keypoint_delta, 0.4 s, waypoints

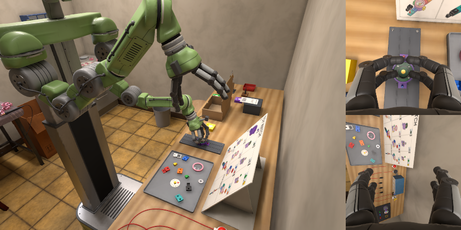R 65 262 498, 42 90 -9, 84 -42 -35, 126, tips 18 -74 147, 18 74 147, -18 74 147, -18 -74 147. L 141 713 858, 45 87 -22, -44 0 -90, 3, tips 18 12 128, 18 -7 127, -18 -19 131, -18 20 131. Base. Camera 748, -3 53 85, 100 5 0

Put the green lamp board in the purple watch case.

R500500500 L500506500498501496502501504i500500500m500509496r500491496 B500500500
